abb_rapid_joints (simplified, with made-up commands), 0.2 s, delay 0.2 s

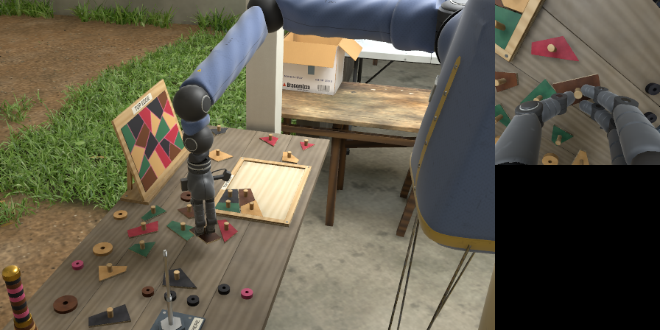R joints 87 31 -108 106 -72 -8 46, 695 -116 78, 1 -1 -100, -46 89 -1, 8, tips 0 -16 176, 15 15 178, -15 14 178. Torso joints 834. Base. Camera 357 1131 966, 15 -87 -48, -99 -17 0
MoveAbsJ [87.3,31.4,-108.1,105.9,-72.3,-8.3,46.3], v10, fine, tool0;
g_MoveTo 7.7;
Set_thumb [0.0,-15.5,176.1];
Set_index [15.2,15.3,178.1];
Set_middle [-15.2,14.2,177.7];
Set_torso [833.7];
Set_base [0.0,0.0,0.0];

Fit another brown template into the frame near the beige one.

MoveAbsJ [89.7,41.3,-112.5,117.3,-70.6,-10.8,66.5], v400, fine, tool0;
g_MoveTo 5.9;
Set_thumb [0.0,-14.2,175.5];
Set_index [15.2,13.8,178.0];
Set_middle [-15.2,14.0,177.7];
Set_torso [832.8];
